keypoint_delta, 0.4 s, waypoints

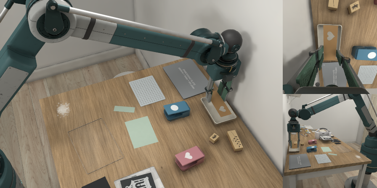R 282 1121 986, -4 100 4, -94 -2 -33, 51. Camera 1952, -2 75 66, 100 3 0

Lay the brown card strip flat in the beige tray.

R503542498500499500508501504
